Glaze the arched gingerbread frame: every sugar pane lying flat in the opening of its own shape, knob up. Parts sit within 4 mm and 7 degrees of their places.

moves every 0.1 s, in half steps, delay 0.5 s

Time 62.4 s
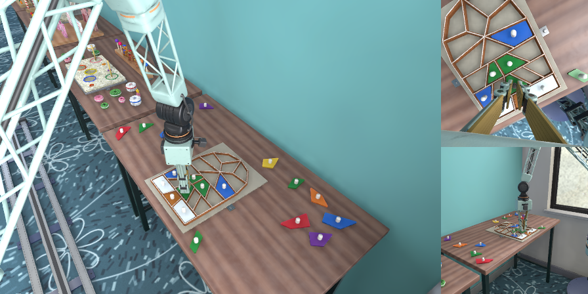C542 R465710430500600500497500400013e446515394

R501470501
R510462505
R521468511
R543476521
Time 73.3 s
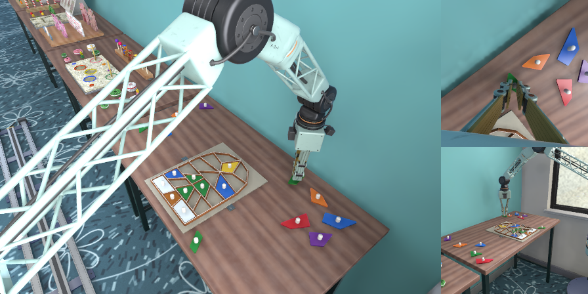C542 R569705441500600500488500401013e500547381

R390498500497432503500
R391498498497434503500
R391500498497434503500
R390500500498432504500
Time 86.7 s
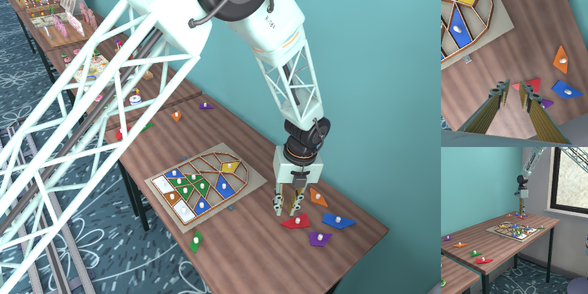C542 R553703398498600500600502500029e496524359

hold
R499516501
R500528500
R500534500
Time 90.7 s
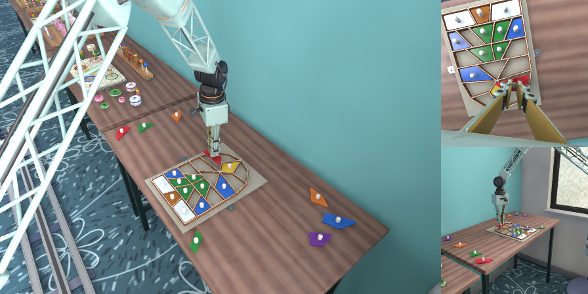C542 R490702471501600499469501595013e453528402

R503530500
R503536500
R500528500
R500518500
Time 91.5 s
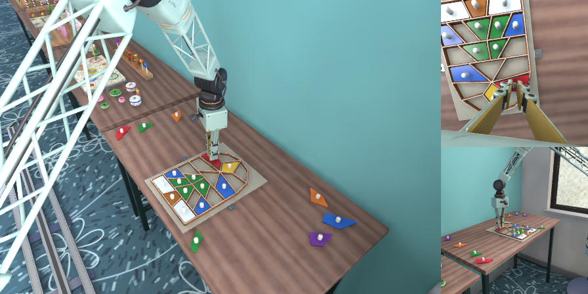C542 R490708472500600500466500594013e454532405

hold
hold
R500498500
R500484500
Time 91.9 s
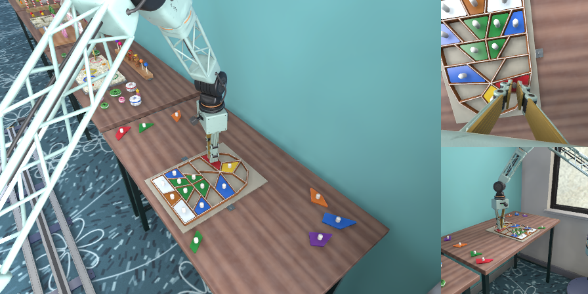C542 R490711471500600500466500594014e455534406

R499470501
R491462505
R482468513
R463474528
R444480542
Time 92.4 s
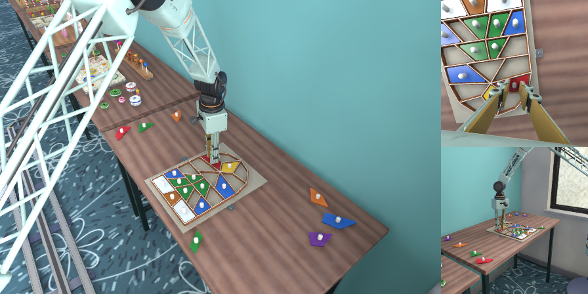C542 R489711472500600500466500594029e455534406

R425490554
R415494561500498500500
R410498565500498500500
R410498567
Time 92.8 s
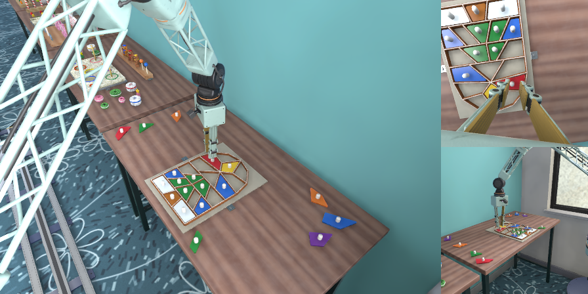C542 R487703473500600501466499594029e452530404

R411502566
R411502566
R410500565
R410500565501498501500
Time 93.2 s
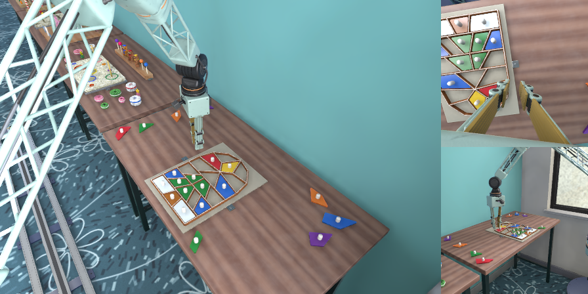C542 R471701485500600500466500594030e443530409

R410500565
R411502566
R411504566
R411504566
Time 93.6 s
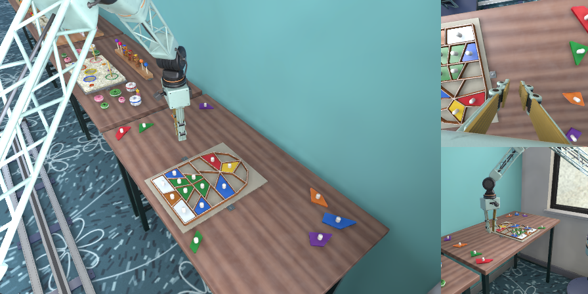C542 R453701499501600499466501594029e430534417

R410508565
R413512565504498502500
R420516558
R431518551
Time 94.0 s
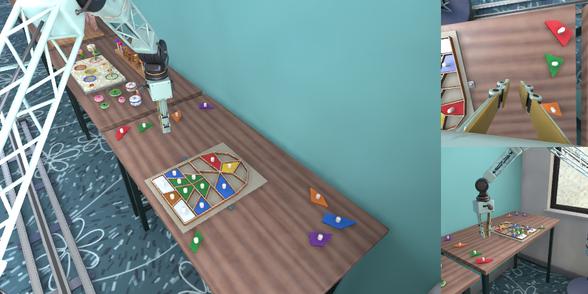C542 R435701513501600499465502594029e419540424

R449516535
R469514525
R485510511
R496504504
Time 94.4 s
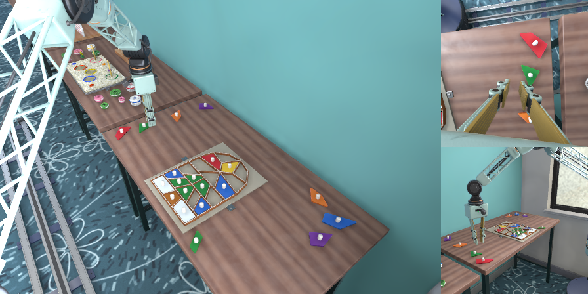C542 R416703526501600499464501593029e407549430

hold
hold
R501514501
R500528500
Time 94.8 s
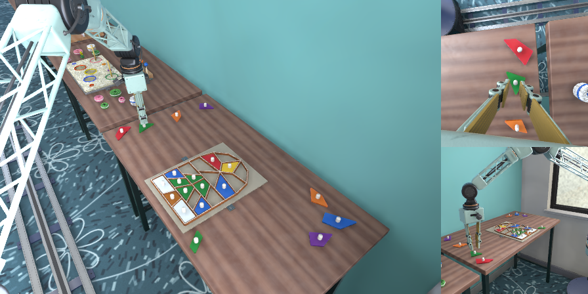C542 R407706533501600499464501593030e400557435

R500534500
R500524500500500500483
R500512500
R500506500
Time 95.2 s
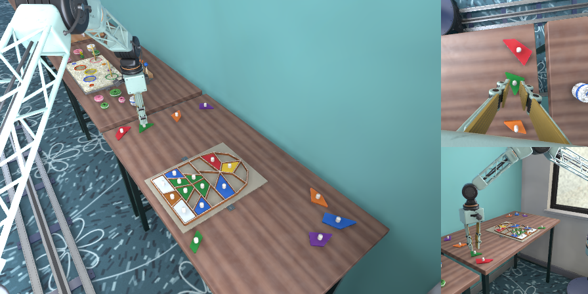C542 R407706533500600500464500593029e400557435

hold
R500500500500500500497
hold
R500496500
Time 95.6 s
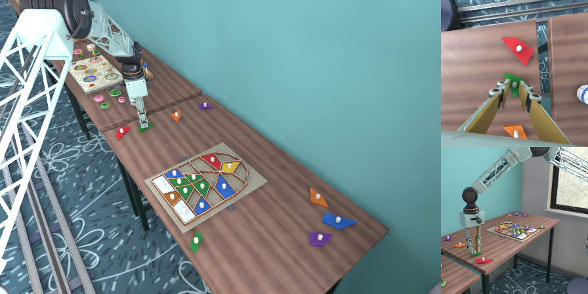C542 R407712534500600500464500593023e401560436

R500482500
R501464499
R507450493500504500500
R515446484500510500500
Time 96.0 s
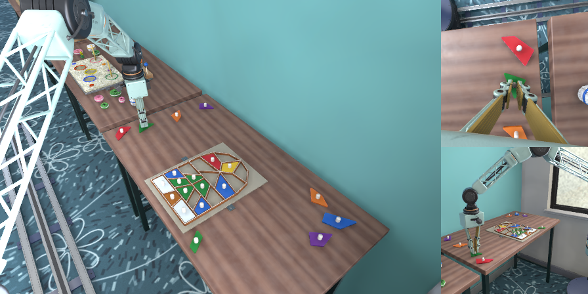C542 R407712534500600500464500593013e401561437

R533452465500520500500
R550464447499530501500
R566478433499540501500
R575488425499548501500
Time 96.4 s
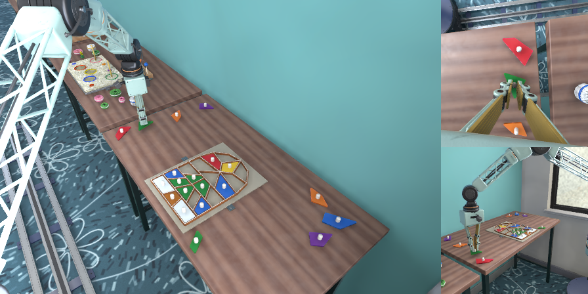C542 R407707533500600500464500593013e401558436

R579496418497550500500
R582498418497550500500
R579500418497550500500
R579500418497550500500
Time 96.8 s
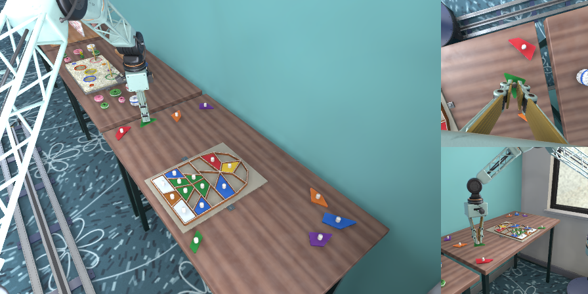C542 R415699525500600501480499598013e404547430

R579500418494550500500
R579500418494550500500
R579500421496550498500
R579500418496550498500
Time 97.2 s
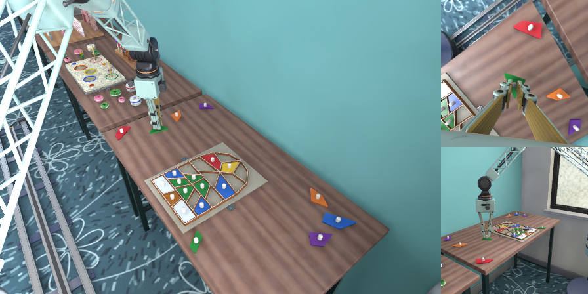C542 R431698508500600502516498599013e414536421

R579498418497550500500
R579500418497550500500
R581502419496550498500
R579504421496550498500
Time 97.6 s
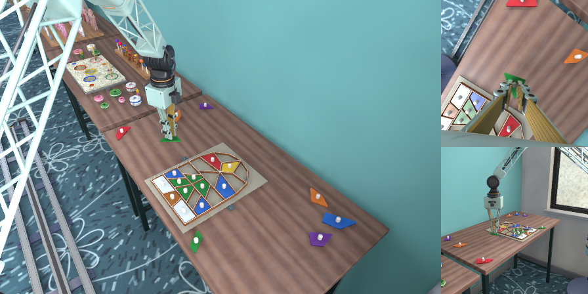C542 R447698491499600501551499586013e425528413

R578508419496550498500
R578512419497550500500
R569514427497544500500
R560514438497538497500
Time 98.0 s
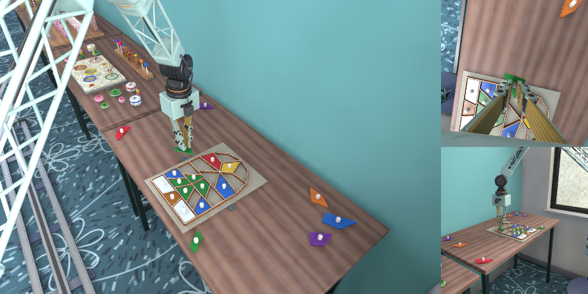C542 R461698476499600502575500566013e436522405

R543514456497528497500
R528514472497518497500
R515510487497510500500
hold
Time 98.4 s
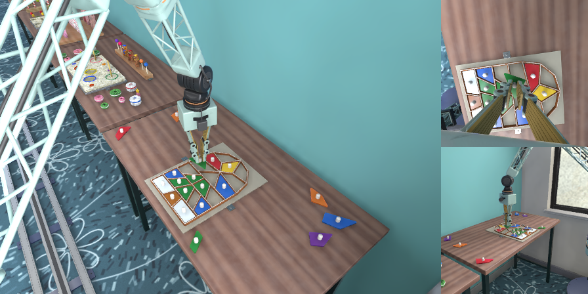C542 R479700457499600501595501530013e447519397

R500498500499500499500
hold
hold
R501516501499498499500
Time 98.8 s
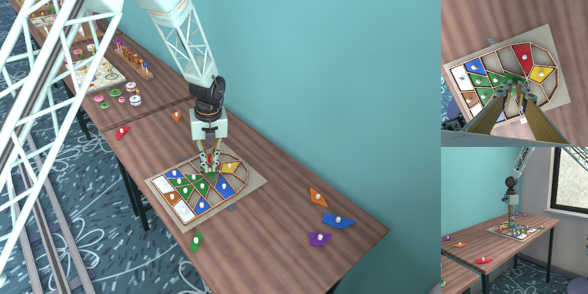C542 R487703448499600501599500512013e455519393

R501530501
R500536500
R499528499
R500520500
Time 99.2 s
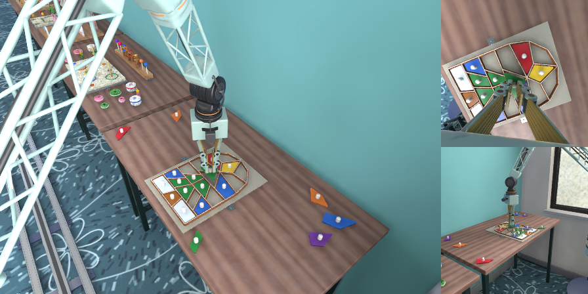C542 R488703448500600500599500511013e455519393

R501516501501500499516
hold
hold
hold
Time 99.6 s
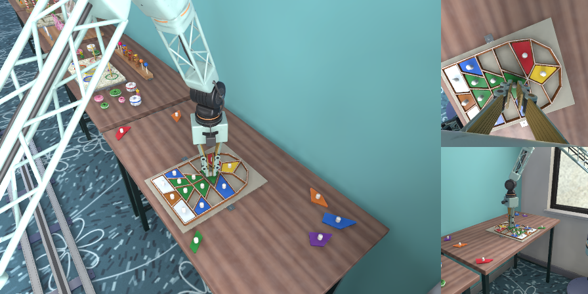C542 R488708448500600499599500512013e456522396

R499498499
R499486499
R500470500
R510462499
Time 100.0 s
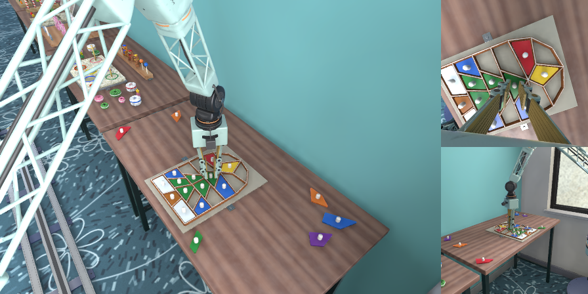C542 R488711448501600500599499512030e457524397

R523464496
R546474488
R568482482
R589490479
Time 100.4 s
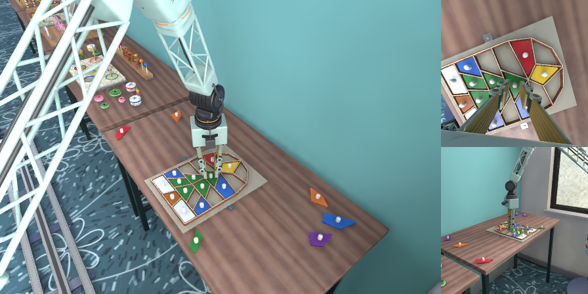C542 R488709448501600500599499512029e456524397

R601494474
R606498475500502500500
R608500473
R608502473
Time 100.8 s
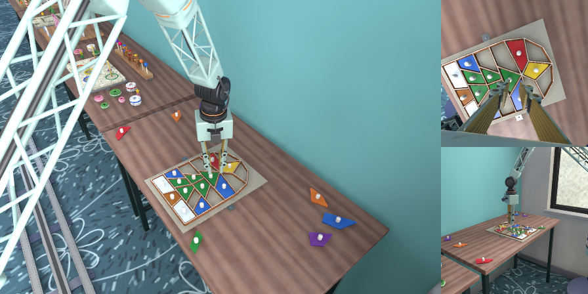C542 R494702447501600500599499512029e457520392

R606500472
R605500473
R606502475
R606500475
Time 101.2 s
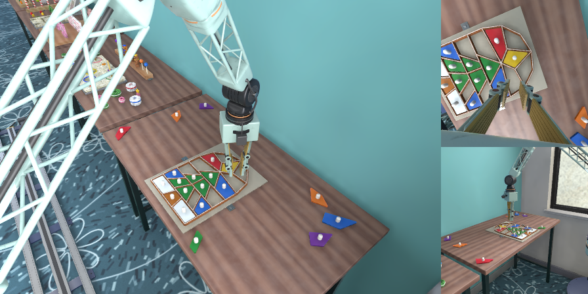C542 R515701441499600500599501512029e469522386

R608502473
R608504473
R608504473
R606508475
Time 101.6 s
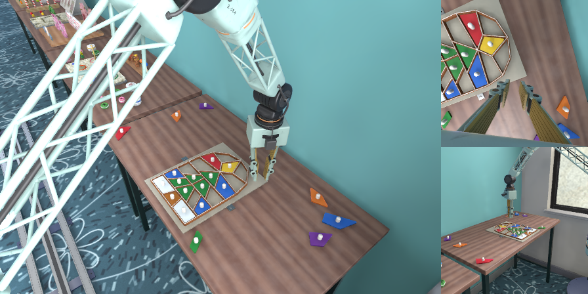C542 R534701436499600500599501512030e482527381

R605512476
R596516478500502497500
R583518482
R560516486
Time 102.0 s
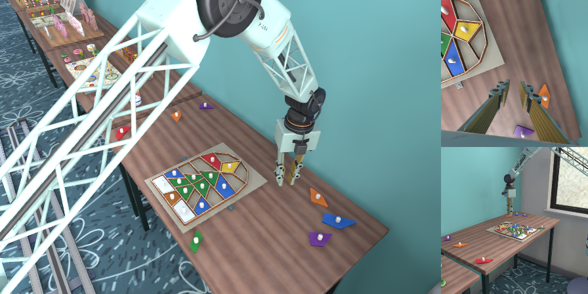C542 R559701430499600500599501512029e494534375

R539516492
R517510495
R504504499
hold
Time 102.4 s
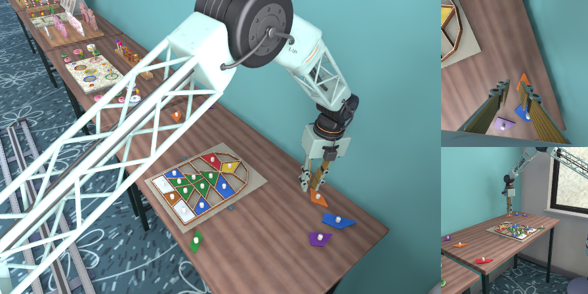C542 R580704424498600500599502511029e505544371

hold
hold
hold
R500514500
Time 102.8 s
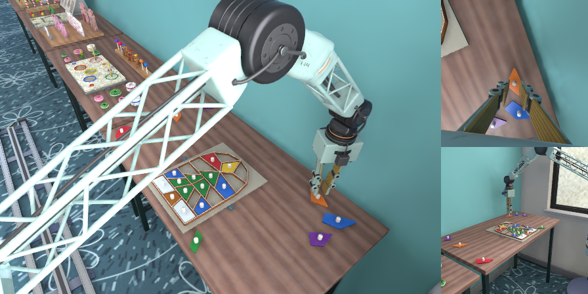C542 R587706423499600500599501511030e511550369

R501528499
R501534499
R500524500
R499510501
R500504500
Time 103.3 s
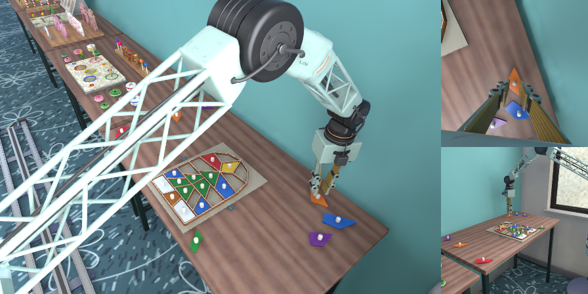C542 R587706423500600500599500511030e510550369

hold
R500500500500500500482
hold
hold
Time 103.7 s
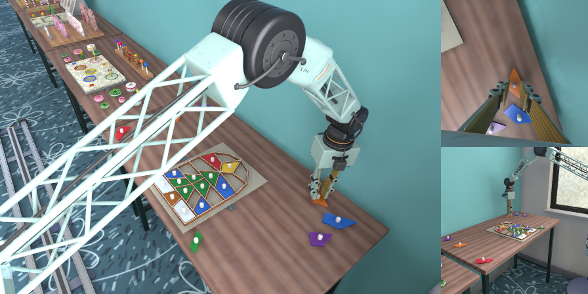C542 R587711422499600500599501511029e512553370

hold
hold
hold
R500496500
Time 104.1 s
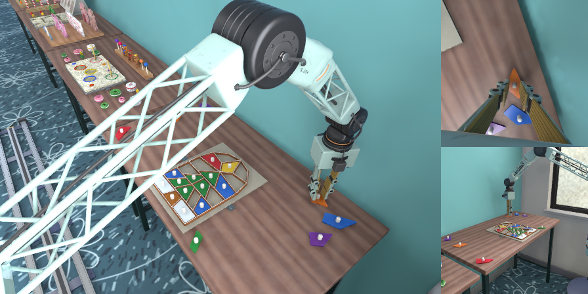C542 R587712422500600500599500511029e512554370

R500482500
R500464500
R493450504
R481448509500502500500
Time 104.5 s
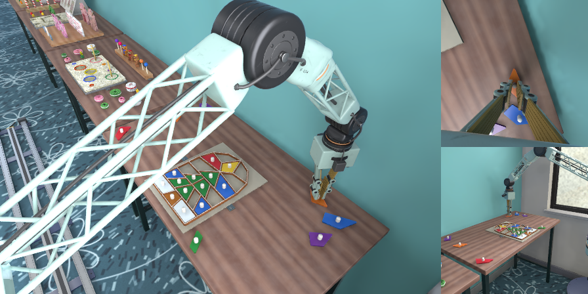C542 R587712423500600500599500511013e512554371

R458456519500506500500
R439466528500508500500
R422480535499510501500
R411490542499510501500
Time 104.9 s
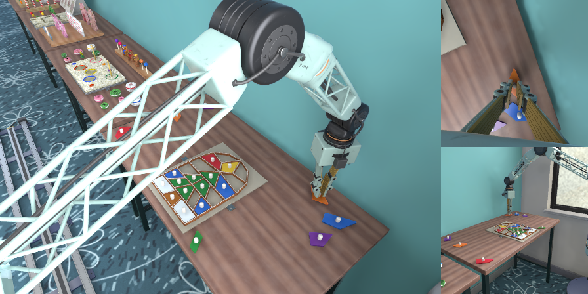C542 R587707423500600500599500511013e511551370

R404496543499512501500
R404498543499512501500
R404500543500512503500
R406500544500512503500
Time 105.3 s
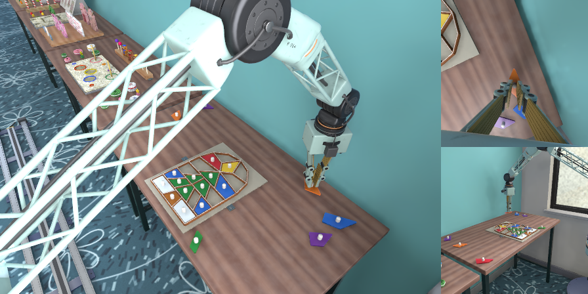C542 R577699427501600501600499506013e504542370

R406500542500512503500
R406504544500512503500
R406508544500512503500
R407508543500512503500
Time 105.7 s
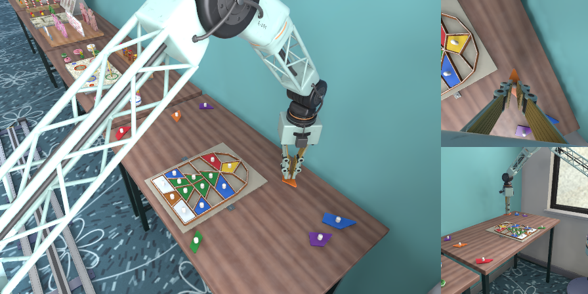C542 R558698436501600500600499498013e493535377

R416512538500510503500
R426514531501508504500
R446516524501506504500
R467512517500504503500
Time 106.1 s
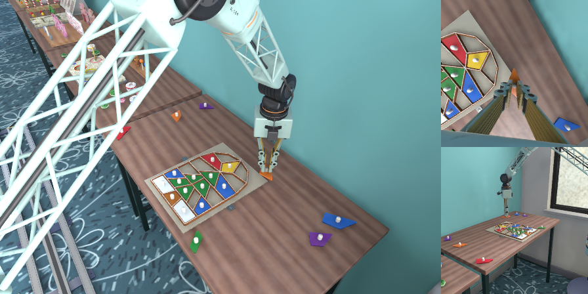C542 R538699446501600500599499489013e482531384

R485508508501502501500
hold
R500500497
R500500500500500503500
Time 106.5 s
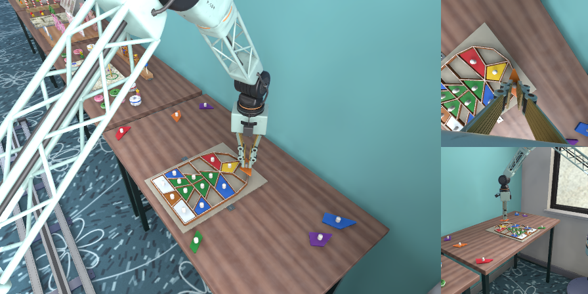C542 R521701453501600500598499482013e473529391

R500500500
hold
R500504500
R500516500
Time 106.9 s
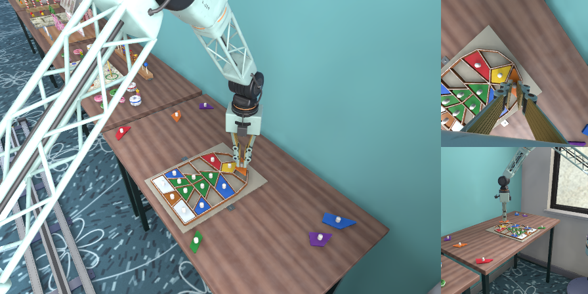C542 R518703455501600500598499480013e471530393

R500530500
R500534500
R500528500
R500520500
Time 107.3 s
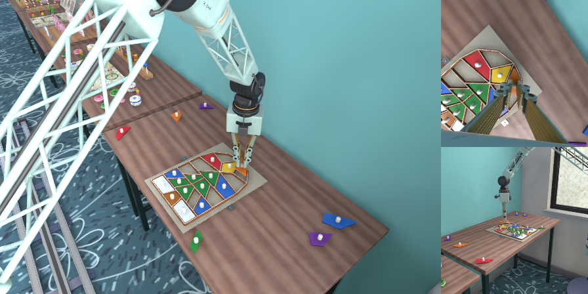C542 R518703455500600500598500480013e471530393

R500514500501500499517
R500506500
hold
hold
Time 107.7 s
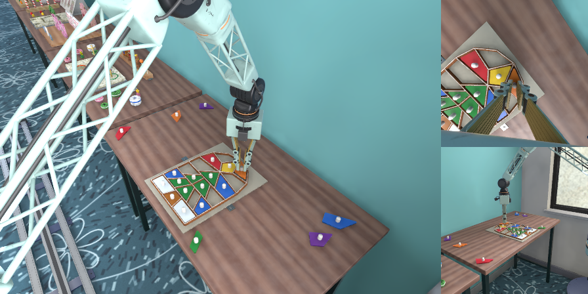C542 R518708455499600500598500480013e473533394

hold
R500500500
R500498500
R500484500
